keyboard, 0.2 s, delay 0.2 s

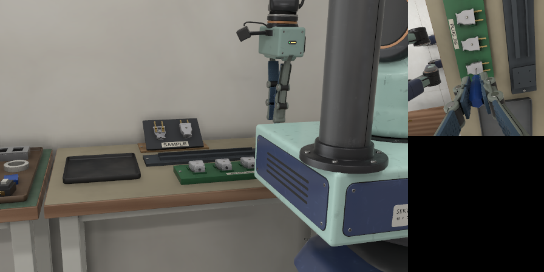R 160 193 975, -2 100 1, -33 -1 94, 16. Base. Camera 1179, 0 25 97, 100 -1 0

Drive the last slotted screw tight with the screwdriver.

> d1 w2 e26 x16
